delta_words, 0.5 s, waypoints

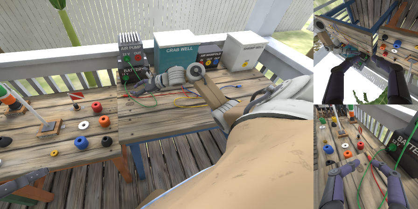R -109 461 516, -80 53 28, 30 -4 95, 28, tips 0 -22 146, 0 22 147. L -259 323 85, 37 63 68, -81 57 -8, 27, tips 0 22 146, 0 -21 146. Base. Head -42 48. Camera 1379, 0 74 67, 100 0 0

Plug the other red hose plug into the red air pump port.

R left 54 down 36 away 38 tipnear 2 ccw 9 tipleft 2 open 1t500500500i500500500 L right 0 tipaway 0 open 1t500500500i500500500 B500500500
